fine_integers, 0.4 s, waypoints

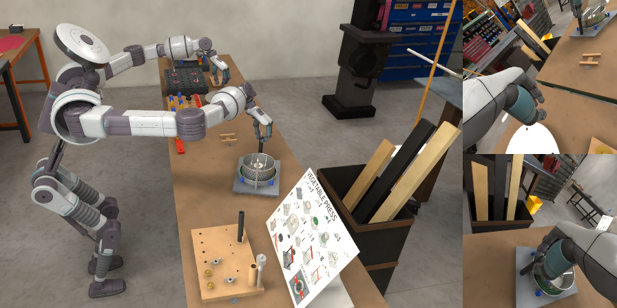R 907 -227 143, -1 0 -100, 56 -83 0, 13, tips 22 40 153, 30 73 154, 6 73 154. L 883 415 193, 0 1 -100, -71 71 0, 16, tips 21 -40 153, 30 -76 155, 6 -76 155. Base. Camera 208 -1744 1107, 28 79 -54, 95 -32 3
90704,-22721,14257,30024,9164,-116,1303,2194,3951,15303,3038,7298,15433,588,7290,15414,88259,41497,19310,-11966,29000,61,1588,2118,-3971,15332,2976,-7608,15490,577,-7590,15456,0,0,0

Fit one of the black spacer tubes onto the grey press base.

90705,-22712,14237,30026,9163,-125,2084,2186,3393,15307,3037,7961,15439,588,7948,15421,88273,41500,19317,-11966,29001,56,1590,2116,-3983,15331,2973,-7602,15491,578,-7651,15374,6,0,2
